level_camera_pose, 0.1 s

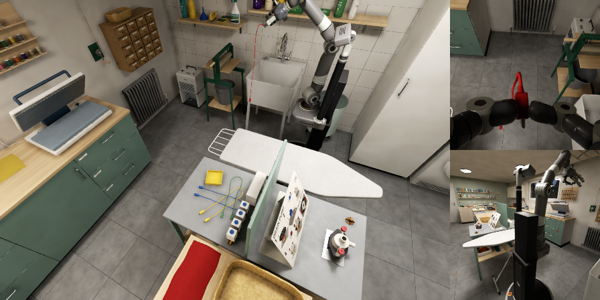R 270 560 1679, -67 67 33, 44 0 90, 9, tips 0 -19 158, 30 98 175, 0 13 161, -30 97 175. Base. Camera 2134, -3 75 66, 100 4 0
R568640670433567533544500590009t500500500i500500500m500500500r500500500 B500500500

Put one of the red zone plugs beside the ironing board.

R567640670433567533544500590000t500504498i500499500m500494497 B501500486
